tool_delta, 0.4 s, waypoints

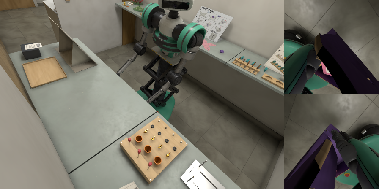R -73 1074 940, 55 38 -74, -23 92 30, 30, tips 56 104 74, 27 143 97, 4 153 102, -18 144 98, -40 123 85. L 10 1074 827, -51 37 77, -21 -93 31, 30, tips 55 -104 75, 27 -144 97, 4 -153 102, -18 -145 97, -40 -123 85. Base. Camera 1574, 8 73 68, 99 -11 0

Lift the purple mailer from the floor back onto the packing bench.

R500493508506500500485t500501500i499498502m501478518r500499501l500500500 L500508508494500500485t502500499i499504505m500521518r500500500l500500500 B497506503
